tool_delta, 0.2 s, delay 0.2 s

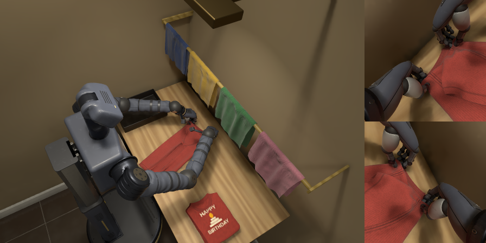R 221 1432 926, 0 100 1, 35 -1 94, 0, tips 17 43 122, 21 58 125, 4 59 125, -13 56 122, -27 57 109. L 114 1433 1037, 1 100 0, -94 1 -34, 1, tips 17 -43 121, 21 -58 124, 4 -60 125, -13 -56 122, -28 -58 109. Base. Camera 2248, 3 81 59, 100 -4 0

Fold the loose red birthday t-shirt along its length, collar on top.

R499499504501500500499t500509496i500492497m499495499r500498500l500498500 L499501504499500500499t500493497i500507498m500504499r500501500l500500500 B500500500
